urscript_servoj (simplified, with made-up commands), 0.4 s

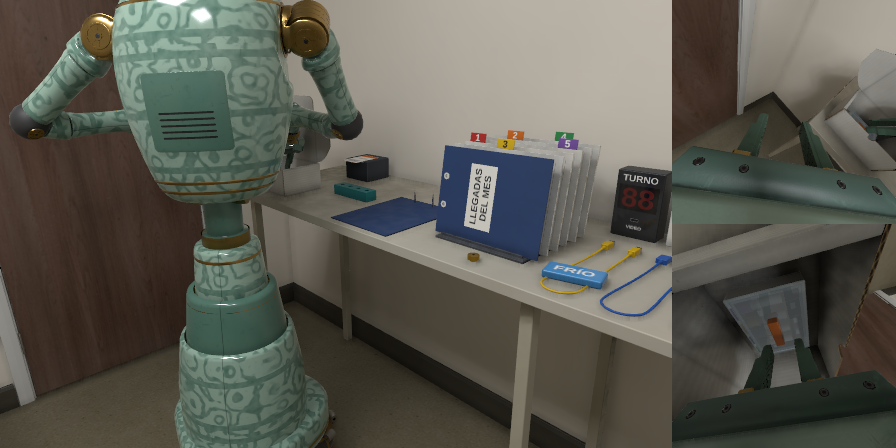R joints 36 18 -48 86 59 -84 26, 509 -74 74, 32 29 -90, -67 75 0, 30. L joints -3 56 -24 126 25 -47 -115, 438 265 164, 78 -24 -58, -18 -97 17, 45. Torso joints 420. Base. Camera -1213 -380 437, 95 7 -32, 6 -100 -5
right: servoj([0.6233, 0.3186, -0.8318, 1.5057, 1.0263, -1.4650, 0.4489])
right: rq_move(186)
left: servoj([-0.0496, 0.9730, -0.4228, 2.1935, 0.4402, -0.8210, -2.0150])
left: rq_move(151)
set_torso([0.420])
set_base([0.000, 0.000, 0.0000])

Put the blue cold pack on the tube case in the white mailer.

right: servoj([0.6725, 0.2844, -0.8603, 1.7247, 1.2083, -1.9011, 0.8409])
right: rq_move(93)
left: servoj([-0.0506, 0.9733, -0.4223, 2.1933, 0.4396, -0.8200, -2.0148])
set_base([0.000, 0.000, 0.0002])
